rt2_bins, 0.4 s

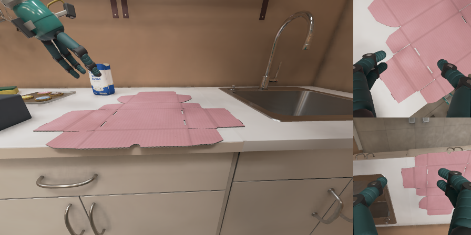R 419 -133 1206, 0 1 -100, 1 100 1, 90, tips 0 -54 146, 12 53 147, -12 53 147. L 589 228 1046, 37 -33 -87, -61 -79 4, 90, tips 0 54 146, 12 -53 147, -12 -53 147. Base. Head -3 24. Camera 200 -4 1071, 91 -4 -40, -5 -100 0

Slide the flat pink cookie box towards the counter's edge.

0 128 128 128 128 128 128 73 128 128 128 128 128 128 128 128 128 145 126 99 105 89 111 71 128 128 128 128 128 128 128 128 128 128 128 128 128 128
